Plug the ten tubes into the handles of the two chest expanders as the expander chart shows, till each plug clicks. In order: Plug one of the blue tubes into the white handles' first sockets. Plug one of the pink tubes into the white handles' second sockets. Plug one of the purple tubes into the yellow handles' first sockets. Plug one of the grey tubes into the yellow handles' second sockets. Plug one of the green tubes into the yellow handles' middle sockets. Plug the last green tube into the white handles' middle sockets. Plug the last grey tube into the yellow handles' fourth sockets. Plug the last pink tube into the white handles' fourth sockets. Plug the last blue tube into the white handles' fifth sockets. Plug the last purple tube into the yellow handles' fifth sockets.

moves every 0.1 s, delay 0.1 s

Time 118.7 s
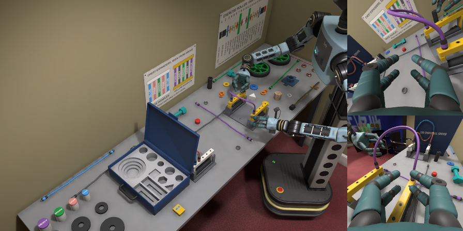C543 R597820653468528409406497533018t518483631i519517631m481517631r481483631e686781714 L607822585421529554560556557024t519520631i519480631m481480631r481520631e709775517

R504497499505497499500 L483497480486511498500
R504498500504498499500 L488498484489509498500
R503499500502498499500 L492498489492506499500
L496499494
R502499500 L499499498
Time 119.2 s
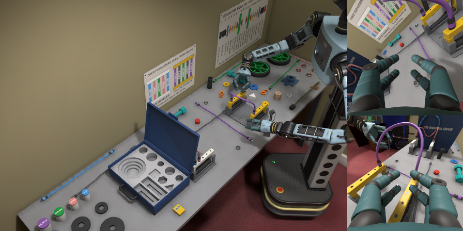C543 R598819653471534410405497530018t518483631i519517631m481517631r481483631e686779717 L601821577430541559568562538024t519520631i519480631m481480631r481520631e696766506

hold
hold
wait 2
L501499501
hold
hold
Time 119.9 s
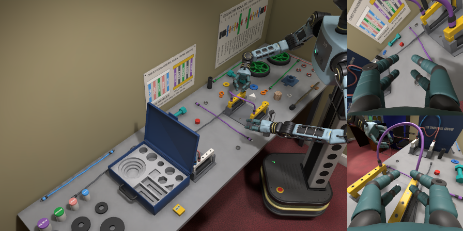C543 R598819653472534410404497529018t518483631i519517631m481517631r481483631e686779717 L600821577431542559569563536024t519520631i519480631m481480631r481520631e696765505

hold
B500500499
B503502492
B508507480
B514511466
B520514453
